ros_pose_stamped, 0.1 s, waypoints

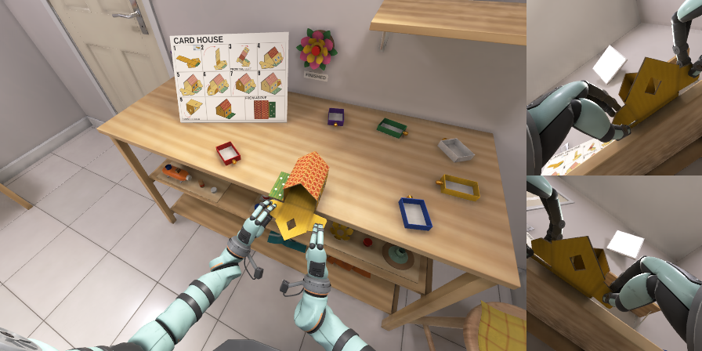R 468 14 1, 99 11 -5, 5 1 100, 0, tips 12 33 104, 14 43 105, 4 43 105. L 488 140 1, 91 -41 -5, -5 2 -100, 25, tips 13 -20 105, 18 -58 106, 3 -59 105. Base. Camera 159 27 548, 61 24 -75, 31 -95 -5
right_pose: {position: {x: 0.4680, y: 0.0144, z: 0.0009}, orientation: {x: 0.482, y: 0.543, z: 0.512, w: 0.459}}
right_gripper: {position: 0.0000}
right_thumb: {thumb_x: 0.0123, thumb_y: 0.0329, thumb_z: 0.1038}
right_index: {index_x: 0.0144, index_y: 0.0428, index_z: 0.1051}
right_middle: {middle_x: 0.0044, middle_y: 0.0427, middle_z: 0.1053}
left_pose: {position: {x: 0.4879, y: 0.1398, z: 0.0014}, orientation: {x: -0.394, y: 0.608, z: -0.579, w: 0.374}}
left_gripper: {position: 0.0255}
left_thumb: {thumb_x: 0.0129, thumb_y: -0.0202, thumb_z: 0.1048}
left_index: {index_x: 0.0175, index_y: -0.0580, index_z: 0.1056}
left_middle: {middle_x: 0.0035, middle_y: -0.0585, middle_z: 0.1052}
base: {forward: 0.0000, left: 0.0000, turn_left: 0.000}

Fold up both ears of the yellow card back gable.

right_pose: {position: {x: 0.4674, y: 0.0141, z: 0.0017}, orientation: {x: 0.483, y: 0.543, z: 0.512, w: 0.458}}
right_thumb: {thumb_x: 0.0157, thumb_y: 0.0510, thumb_z: 0.0957}
right_index: {index_x: 0.0158, index_y: 0.0278, index_z: 0.0991}
right_middle: {middle_x: 0.0041, middle_y: 0.0371, middle_z: 0.1022}
left_pose: {position: {x: 0.4884, y: 0.1389, z: 0.0019}, orientation: {x: -0.395, y: 0.608, z: -0.580, w: 0.372}}
left_gripper: {position: 0.0247}
left_thumb: {thumb_x: 0.0129, thumb_y: -0.0203, thumb_z: 0.1043}
left_index: {index_x: 0.0176, index_y: -0.0579, index_z: 0.1056}
